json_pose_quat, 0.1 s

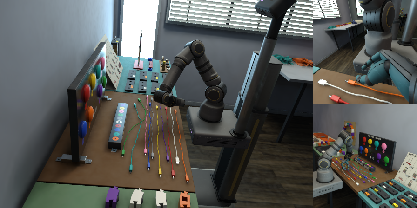R 257 -11 85, -3 -77 -64, -100 4 0, 11, tips 12 23 104, 13 56 105, 5 36 62. Base. Camera 473 1201 734, -7 -88 -48, -99 2 12
{"arm": {"position": [0.257, -0.011, 0.085], "rotation": [0.306, 0.628, -0.653, 0.293], "gripper": 0.011, "thumb": [0.012, 0.023, 0.104], "index": [0.013, 0.056, 0.105], "middle": [0.005, 0.036, 0.062]}, "base": [0.000, 0.000, 0.000]}

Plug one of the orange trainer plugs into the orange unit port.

{"arm": {"position": [0.257, -0.011, 0.049], "rotation": [0.306, 0.626, -0.655, 0.293], "gripper": 0.010, "index": [0.012, 0.056, 0.105]}}
